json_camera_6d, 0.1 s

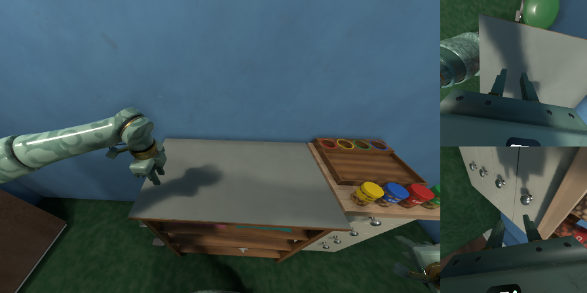R 603 330 479, 37 6 93, -25 -96 15, 40. L -209 103 499, 1 72 69, 8 -69 72, 30. Base. Camera 654, 0 -72 -70
{"right": {"position": [0.603, 0.330, 0.479], "rotation": [-0.897, 0.285, 0.339, -0.245, -0.957, 0.154], "gripper": 0.040}, "left": {"position": [-0.209, 0.103, 0.499], "rotation": [-0.997, -0.050, 0.062, 0.080, -0.690, 0.720], "gripper": 0.030}, "base": [0.000, 0.000, 0.000]}

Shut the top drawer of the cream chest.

{"done": true}
